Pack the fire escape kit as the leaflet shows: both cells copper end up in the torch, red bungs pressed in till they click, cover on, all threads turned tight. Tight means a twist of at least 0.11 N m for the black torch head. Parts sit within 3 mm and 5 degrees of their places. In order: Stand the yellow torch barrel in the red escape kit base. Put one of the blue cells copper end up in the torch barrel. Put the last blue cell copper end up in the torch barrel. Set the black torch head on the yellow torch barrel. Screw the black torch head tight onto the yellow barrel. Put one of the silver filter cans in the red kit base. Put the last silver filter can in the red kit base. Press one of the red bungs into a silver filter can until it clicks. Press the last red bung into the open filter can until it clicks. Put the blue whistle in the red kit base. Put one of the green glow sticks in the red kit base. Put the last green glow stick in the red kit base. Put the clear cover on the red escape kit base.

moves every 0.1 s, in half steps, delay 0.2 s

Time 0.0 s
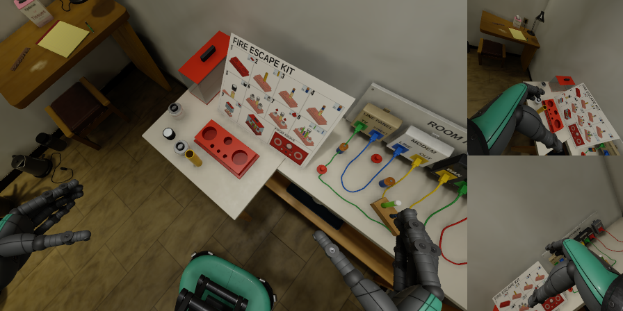C570 R536580250479525595598499522096t515488623i521606624m504606625r487607622l472604602e557641170 L423587259576545546561474425096t515512623i521394624m504394625r487393622l472396602e328598204

hold
Lm500502500
Li498500500m500519499r500511501l500502501
Li496500500m500544485r500542494l502524507
Li495500500m502554462r502563467l506554496
Lm502540457r503550448l507560468
Li498500500m502517470l505537455
Ll501510466
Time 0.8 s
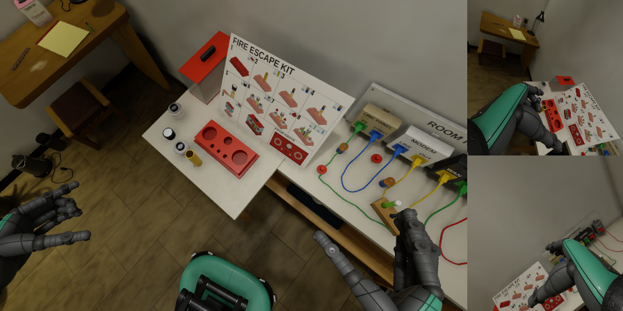C570 R536580250479525595598499522096t515488623i521606624m504606625r487607622l472604602e557641170 L423587259576545546561474425073t515512623i516396624m505452590r489458590l477451597e328598204

Lm500501494l500500486
Lm500500495r500499495l500499494
Rm500498500
Ri498500500m500481499r500489501l500498501 Lr500500498
Ri496500500m500456485r500458494l502476507 Lr500500499
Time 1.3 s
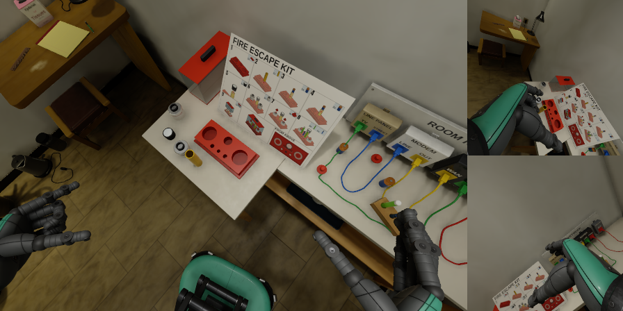C570 R536580250479525595598499522096t515488623i521606624m504606625r487607622l472604602e557641170 L423587259576545546561474425072t515512623i515394624m506457574r490460567l479461560e328598204

Ri495500500m502445462r502437467l506446496
Rm502460457r503451448l507440468
Ri498500500m502484470l505463455
Rm501496488l501490466
Rm500499494l500500486
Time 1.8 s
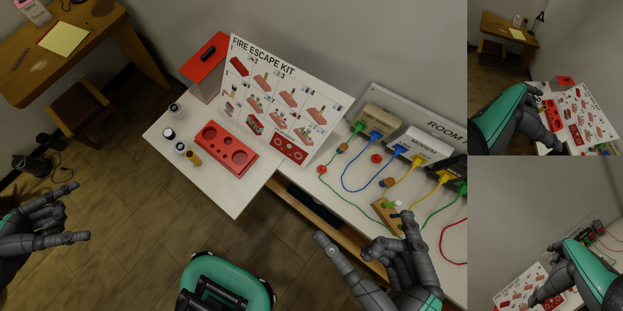C570 R536580250479525595598499522071t515488623i516604624m506544581r490540574l479538576e557641170 L423587259576545546561474425072t515512623i515394624m506457574r490460566l479461560e328598204

Rm500500495r500500495l500501494
B503502499
B510508497
R499500503 B519516495
B528523493
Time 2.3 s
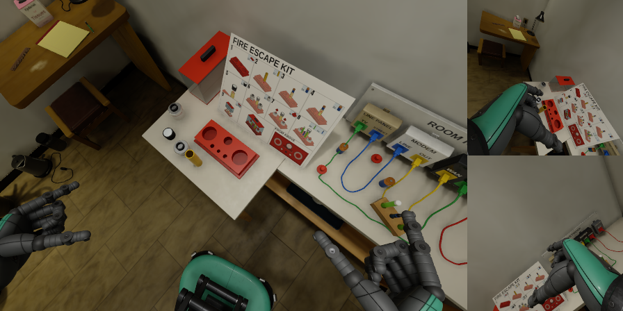C570 R536580250479525595598499521072t515488623i515606624m506544574r490540566l479539560e557641172 L423587260577545546560474425072t515512623i515394624m506457574r490460566l479461560e327598207

B533528491
B535529491
B534528491
B529523492
B521517494
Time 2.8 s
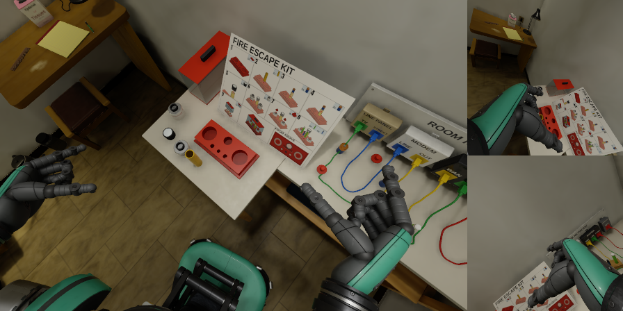C570 R533581270482525595598499518072t515488623i515606624m506544574r490540566l479539560e552641189 L420588284578545543558474423072t515512623i515394624m506457574r490460566l479461560e324598231

B511510497
hold
hold
hold
hold
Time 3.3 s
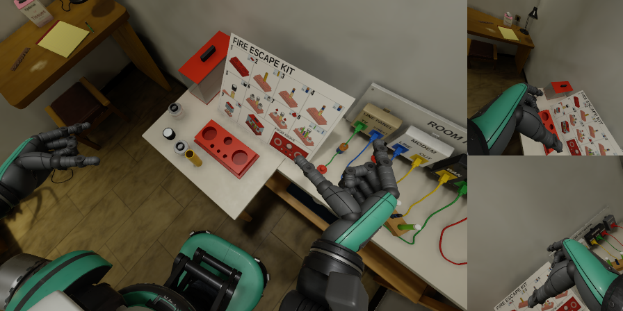C570 R532580275483525595598499517072t515488623i515606624m506544574r490540566l479539560e550641195 L420587290579545542557474422072t515512623i515394624m506457574r490460566l479461560e323598240

hold
hold
L499498498
hold
hold
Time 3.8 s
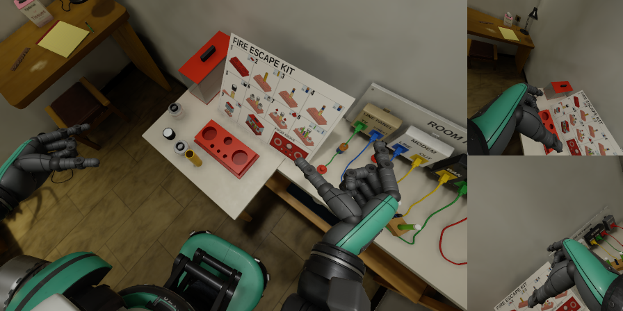C570 R532580275483525595598499517072t515488623i515606624m506544574r490540566l479539560e550641195 L420587290578545542557474422072t515512623i515394624m506457574r490460566l479461560e323598239

hold
L499500503502510504500t500497501i500502501
L497500504504520507500t500492502i500508502
L496502505506528511500t500489501i500512501
L498506508509532513500t500488500i500511500
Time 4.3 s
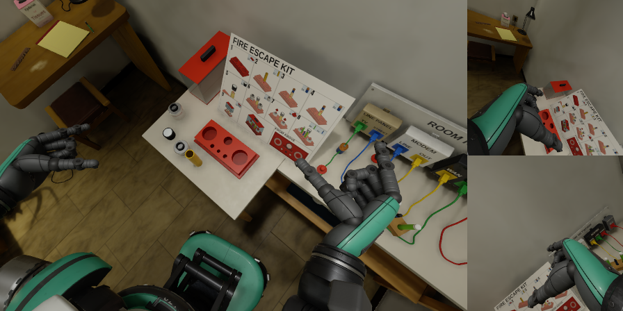C570 R533580275483525595598499517072t515488623i515606624m506544574r490540566l479539560e550641195 L420587290580547537552476418067t515509624i515399625m506457574r490460566l479461560e322602241

L500516512509534513500t500490500i500507499
L501526515508534514500t500489500i500508500
L504542520508534514500t500494500i500505500
L507558526509534513500t501478498i501523498m500500498r500499498l500500498
L510578531508532511500t500498500i500502500m500500501r500499500l501500500
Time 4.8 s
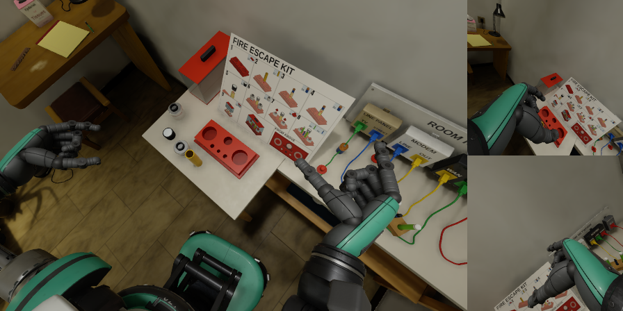C570 R532580275483525595598499517072t515488623i515606624m506544574r490540566l479539560e550641195 L420593293582555516527488404041t515492625i515414626m506457574r490460566l479461560e322619252

L513592536507530512500t500493499i500507499m500500501
L515600540506526511500t499506500i499493500r500500501l500500501e534614511
L516602537505522509500e527602492
L516604537505520509500e522588479
L516602537507518508500e519574472
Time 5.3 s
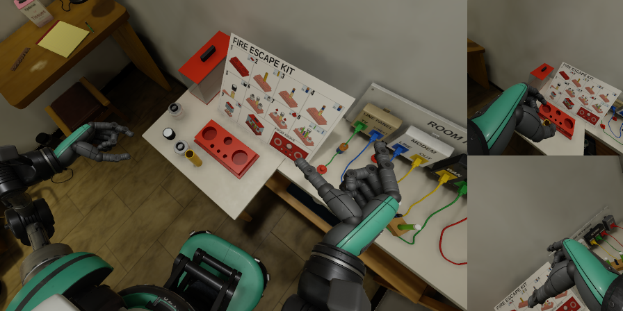C570 R533581275483525595598499517072t515488623i515606624m506544574r490540566l479539560e550641195 L423617302579562498501495400032t515486624i515420625m506457574r490459566l479461560e331650258

L514602538507518508500
L514604538505518509500
L516602537505518509500
L520598532504518507500
L527584520503512505500
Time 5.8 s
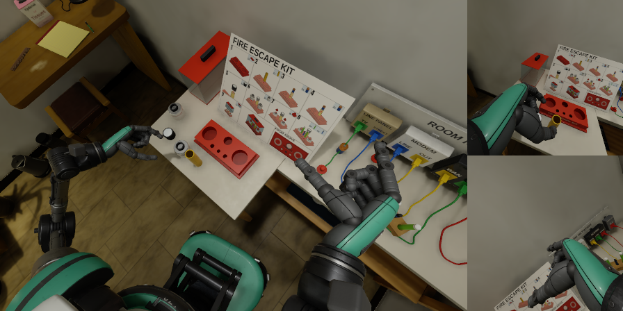C570 R532580275483525595598499517072t515488623i515606624m506544574r490540566l479539560e550641195 L427645311573568487484499401035t515487624i515419625m506457574r490459566l479461560e335665251

L533564507502506504500
L523534501
hold
hold
L499498498
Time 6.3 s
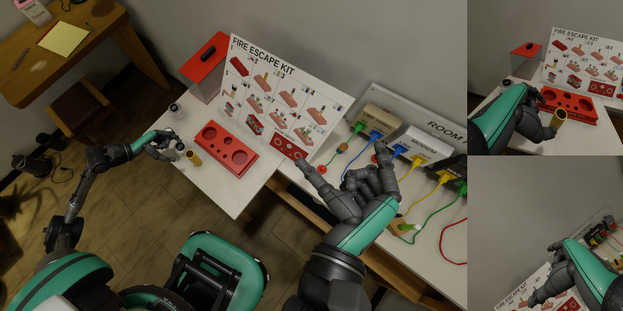C570 R533580275483525595598499517072t515488623i515606624m506544574r490540566l479539560e550641195 L433659313570570484477500403035t515487624i515419625m506457574r490459566l479461560e337669249

hold
hold
L513510495502500499500
L526520490t500496500i500503500
L533528489t500497500
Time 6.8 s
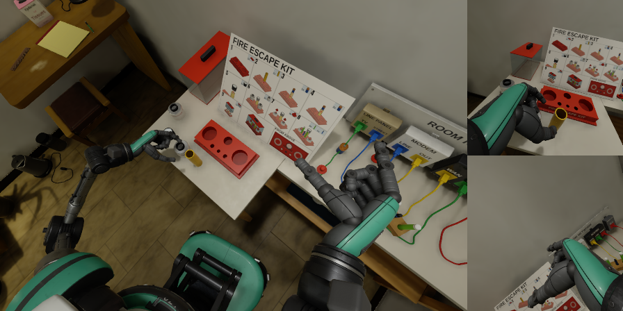C570 R532580275483525595598499517072t515488623i515606624m506544574r490540566l479539560e550641195 L434660313570570484478500403035t515487624i515419625m506457574r490459566l479461560e337669249

L533528489t501490499i501509499m500500498r500500498l500500498
L529528491t500500501i500501500m500499500r500501500l501500500
L524522494t501493499i501507499m500500499r500500499l501500499
L514514497t500502501i500499501m500500501r500500501l500500501
Lt500501500
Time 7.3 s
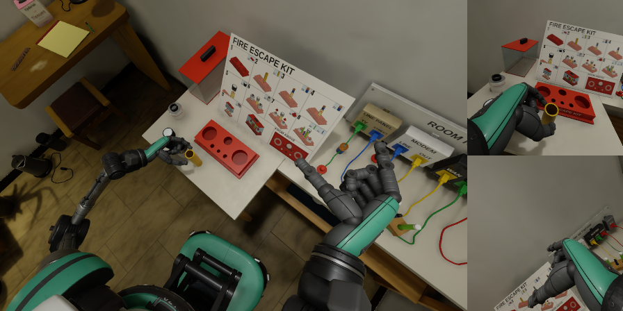C570 R532580275483525595599499517072t515488623i515606624m506544574r490540566l479539560e550641195 L442667310570570484478501403026t515481624i515425625m506456574r490460565l479461559e340672249

hold
Lt500497500i500503500
Lt500495500i500505500
Lt500495500i500505500
Lt500496500i500505500
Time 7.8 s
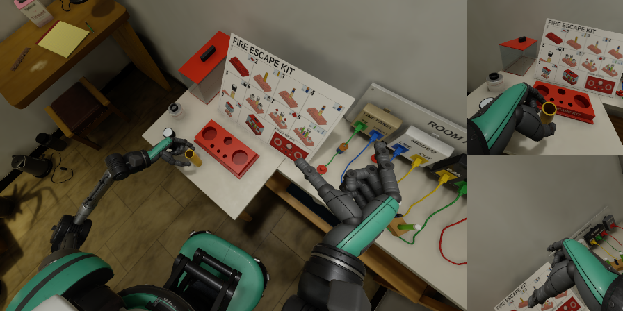C570 R532580275483525595598499517072t515488623i515606624m506544574r490540566l479539560e550641195 L442668310570569484478501403023t515479624i516427626m506457574r490460566l478461560e340673249

Lt500496500i500506500
Lt499496500i499506500
Lt500497499i500504499
Lt501489497i501511496m500500498r500500498l501500498
Lt502481495i503519494m500500497r500500497l501500497
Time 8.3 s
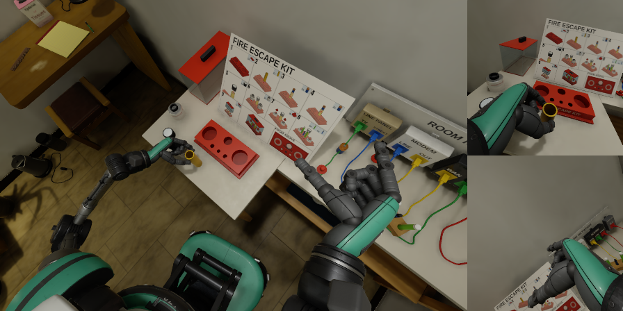C570 R532580275483525595598499517072t515488623i515606624m506544574r490540566l479539560e550641195 L442668310570569484478501403017t515476625i515432626m506457574r490460566l478461560e340672249

Lt502478494i503520494m500500497
Li503520494m500500497r500500497l501500497
Lm500500497r500500497
Lm500500497l500500498
Lm500500497r500500497l500500498
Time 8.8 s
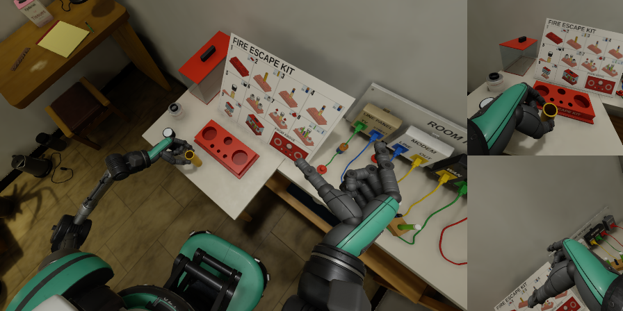C570 R532580275483525595598499517072t515488623i515606624m506544574r490540566l479539560e550641195 L442668310570570484478501403015t515475624i516433625m506456570r491460562l479461556e340672249

hold
R498502501500498500500t500503501i500498501 L500494500m500500497r500499497l500499498
R492522511497492499500t500508502i500492502 L500472500
R485546522495484496500t500511501i500488501 L505450502500498500500m500500497r499499498l500499498
R478568535492476493500t500512500i500489500 L529444516500488500500
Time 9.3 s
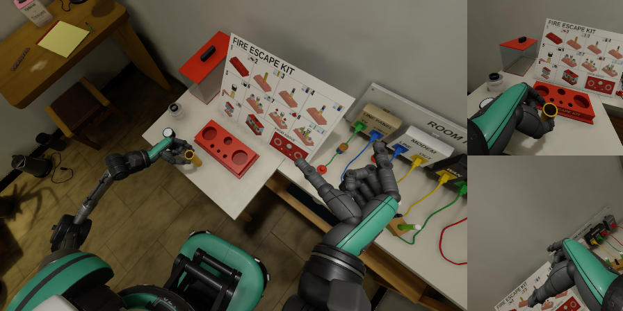C570 R532582276481526595598499520066t515491624i515601625m506544574r490540566l479539560e550643195 L442666310570569484478500403015t515475624i516433625m506456565r491459558l479460553e340672250

R475582541492472493500t500510500i500493499 L558450532500478500500
R474588544492470493500t500511500i500492500 L579464544500472500500m500499499r500499499l500499499
R474588544491470491500t500512500i500488500e493542470 L586476549500468500500
R471586543491470491500t500511500i500489500 L589480547500466500500
R471586543491468491500t500504500i500496500 L586482544502466499500
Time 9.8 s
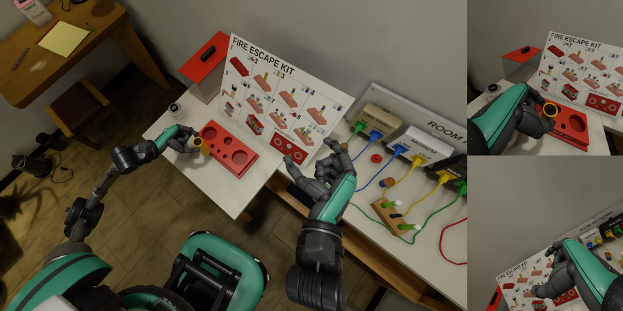C570 R524603287461535585590495543039t515510625i515584626m506544574r490540566l479539560e548655189 L457655320572570498497500400015t515474624i516433625m506455563r490458556l478459551e357670267

R469588544489468492500t501523496i502479496m500500498r500501498l500500498 L569500535502472499500
R469588544489470492500t500501500i500498500m500499500r500501500l501500500 L549516523502482499500
R468588545492470493500t500504499i500495499m500500501 L523516513500490500500
R469586544492470493500t499492501i498509501r500500501l500500501 L506506503
R469586544491470491500 L500500500
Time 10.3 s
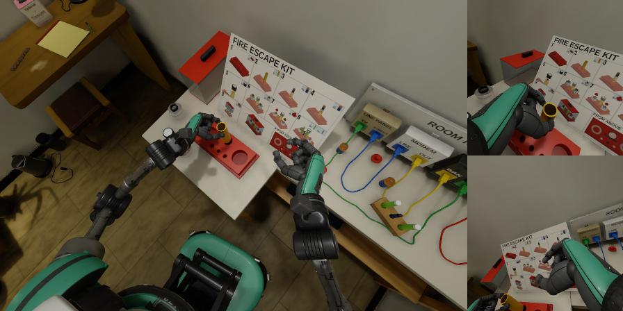C570 R515627298442546567573494568021t515521624i516572625m506543574r490541566l479539560e544663186 L473655328571570513517500401015t515474624i516433625m506455563r490458556l478459551e377670273

R470588546491470491500
R470588546491470491500t500498500i500501500
R470586546491470491500
R469584547491470491500
R470584546491472491500
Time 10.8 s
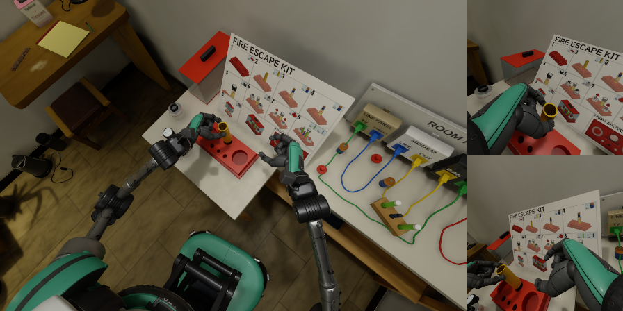C570 R507651309429555544551496586027t515518624i515576625m506544575r490541566l479539560e540666192 L473656328571570513518500402015t515475624i516433625m506455563r490458556l478459551e377670273

R474574539492476493500
R478558530493480495500
R488532516
R496510505499496498500
hold
